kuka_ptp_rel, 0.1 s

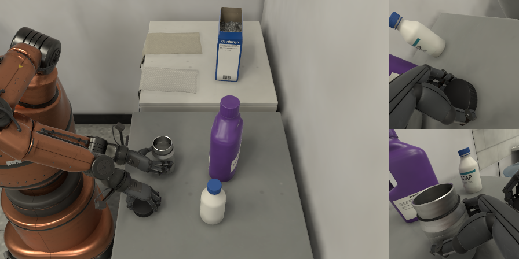R joints -45 114 36 57 -33 -26 42, 169 529 60, -54 75 -38, 81 59 0, 69, tips 13 0 105, 17 82 106, 3 81 105, -10 79 102. L joints -11 81 -67 116 142 15 -58, 337 476 21, -1 0 -100, -3 -100 0, 61, tips 14 -6 105, 18 -78 107, 3 -80 105, -11 -77 102. Torso joints 234. Camera 953 620 1033, -68 1 -73, 1 100 1

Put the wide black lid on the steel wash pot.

R: GRIP(54.3)
L: PTP_REL {A1 -0.64, A2 -3.44, A3 -0.02, A4 0.87, A5 -2.06, A6 -2.21, A7 0.21}
L: GRIP(45.6)
